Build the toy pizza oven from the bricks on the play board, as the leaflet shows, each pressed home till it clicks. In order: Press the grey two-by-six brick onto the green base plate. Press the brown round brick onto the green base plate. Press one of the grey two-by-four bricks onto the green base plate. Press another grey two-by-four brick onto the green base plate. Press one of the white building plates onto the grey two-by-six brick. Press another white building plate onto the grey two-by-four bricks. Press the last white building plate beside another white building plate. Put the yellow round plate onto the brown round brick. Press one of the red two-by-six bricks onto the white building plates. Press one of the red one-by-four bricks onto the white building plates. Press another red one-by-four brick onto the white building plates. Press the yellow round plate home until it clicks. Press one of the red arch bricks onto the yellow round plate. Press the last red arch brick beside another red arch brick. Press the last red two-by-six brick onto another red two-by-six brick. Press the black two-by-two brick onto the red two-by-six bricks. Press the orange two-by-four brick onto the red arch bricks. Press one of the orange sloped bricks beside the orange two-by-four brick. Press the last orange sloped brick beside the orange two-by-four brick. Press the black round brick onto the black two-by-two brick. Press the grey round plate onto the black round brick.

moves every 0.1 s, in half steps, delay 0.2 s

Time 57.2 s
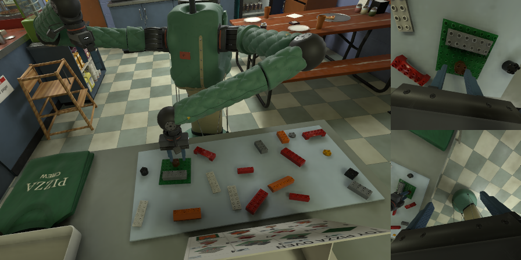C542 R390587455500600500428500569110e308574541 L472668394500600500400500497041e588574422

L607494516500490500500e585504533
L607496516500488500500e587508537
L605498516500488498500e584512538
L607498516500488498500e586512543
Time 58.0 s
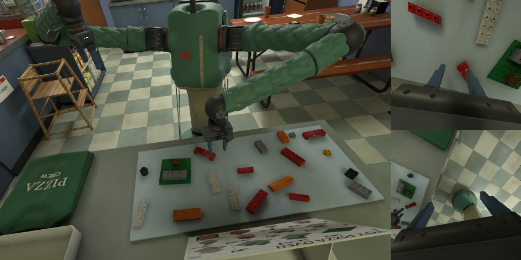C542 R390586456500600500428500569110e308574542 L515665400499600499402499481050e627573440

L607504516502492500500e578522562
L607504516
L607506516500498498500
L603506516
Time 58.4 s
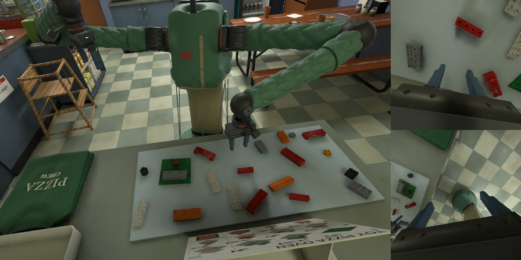C542 R390586456500600500428500569110e308574541 L537667403499600500403499475050e646576454

L589506515e552524557
L569506511e538520544
L548506507e521510526
L528506505e512510512
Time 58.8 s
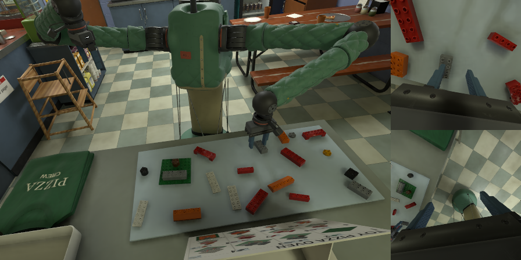C542 R391586456500600500428500569110e308574541 L557668406499600500403499474050e661583469

L514502503e500502500
L506502503
hold
hold
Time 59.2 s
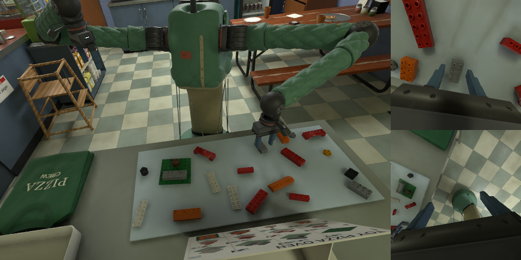C542 R390586455500600500428500569110e308574541 L563670407500600500403500474050e666585475

hold
hold
hold
L497498504
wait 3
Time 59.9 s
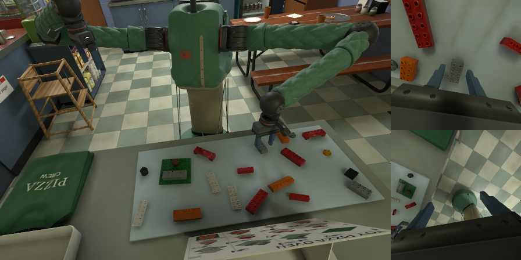C542 R391586455500600500428500569110e308574541 L563670407500600500403500474050e666585475

L497506504
L495516503
R500498502 L495522503
L497522504
L499516504
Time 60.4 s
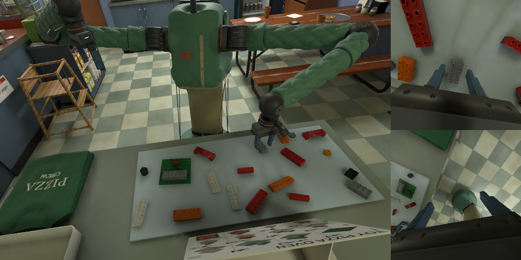C542 R390586456500600500428500569110e308574541 L562672407500600500403500474050e665586474

L502508502e492510488
L500502502e496510491
hold
hold
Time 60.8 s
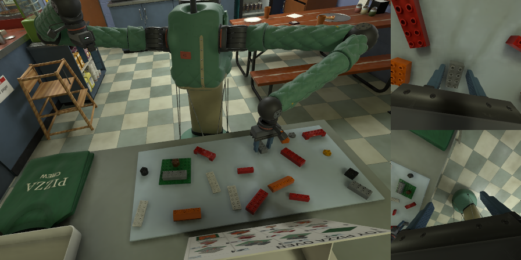C542 R390586455500600500428500569110e308574541 L562676407500600500403500474050e665587473

L500496500500500500460
L500496500500500500460
L500496502500500500460
L502498502500500500460
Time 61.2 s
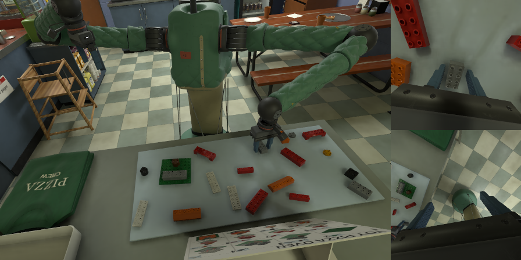C542 R390586455500600500428500569110e308574541 L562676407500600500403500474050e665588473

L500498502500500500469
hold
hold
hold
L486488499
